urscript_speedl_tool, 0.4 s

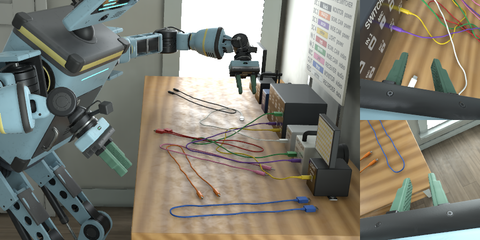R -113 525 1158, 70 71 -12, -18 0 -98, 30. L 278 551 1956, 10 71 -70, -99 -1 -15, 43. Base. Camera 679, 1 33 94, 100 -4 0

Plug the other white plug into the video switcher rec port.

speedl(in_tool([0.000, 0.000, 0.000, 0.00, 0.00, 0.00]), a=5) # right
rq_move(185) # right
speedl(in_tool([-0.138, -0.005, -0.025, -0.41, 0.01, 0.40]), a=5) # left
rq_move(156) # left
set_base([0.000, 0.000, 0.000])
